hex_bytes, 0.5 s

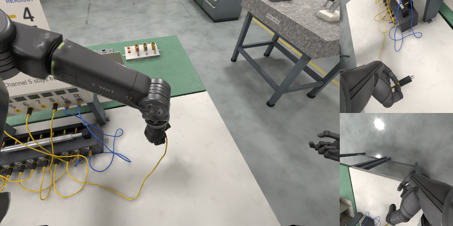R 437 437 231, -92 16 36, 17 98 1, 23, tips 14 15 90, 14 64 92, 6 37 63, -8 34 55, -18 33 50. L -18 462 272, 50 80 34, 68 -60 42, 0, tips 14 -30 91, 16 -43 91, 5 -38 53, -9 -36 47, -18 -35 43. Base. Head 0 53. Camera 672, 0 80 61, 100 0 0

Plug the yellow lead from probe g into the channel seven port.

800800800800800800B558008008008008008008008008008008008008008008006798A080D55F839918FFF800800800800800800800800800800800800800800800800800800800800
